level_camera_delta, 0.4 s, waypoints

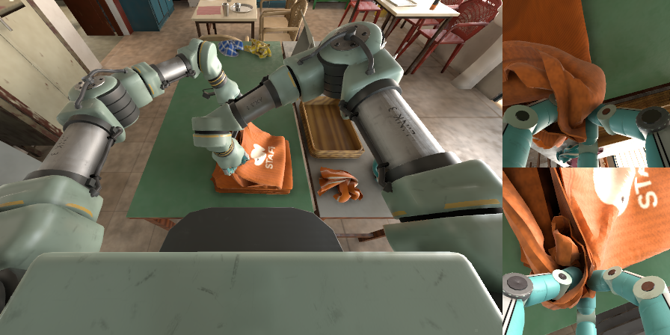R -54 491 319, 13 95 27, 62 14 -77, 5, tips 0 -12 144, 7 5 142, -9 5 143. L -41 460 541, 42 91 6, -25 5 97, 1, tips 0 8 142, 11 -3 143, -6 -1 141. Base. Head 0 58. Camera 1475, 0 85 53, 100 0 0

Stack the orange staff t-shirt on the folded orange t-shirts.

R441563502501500493518t500525483i474483476m529484475 L448583503496501493521t500480486i470515475m526513477 B500500500 E499499
